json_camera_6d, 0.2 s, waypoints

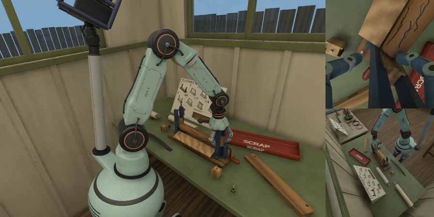R 292 162 954, 16 85 51, 73 -45 52, 62, tips 0 -40 146, 33 19 147, -33 19 147. Base. Camera 740, -8 -89 -45
{"arm": {"position": [0.292, 0.162, 0.954], "rotation": [-0.665, -0.289, 0.689, 0.730, -0.447, 0.517], "gripper": 0.062, "thumb": [0.000, -0.040, 0.146], "index": [0.033, 0.019, 0.147], "middle": [-0.033, 0.019, 0.147]}, "base": [0.000, 0.000, 0.000]}

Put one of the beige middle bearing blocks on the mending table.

{"arm": {"position": [0.292, 0.162, 0.954], "rotation": [-0.665, -0.289, 0.689, 0.730, -0.447, 0.517], "gripper": 0.058, "thumb": [0.000, -0.040, 0.146], "index": [0.030, 0.017, 0.148], "middle": [-0.029, 0.017, 0.148]}, "base": [0.000, 0.000, 0.000]}
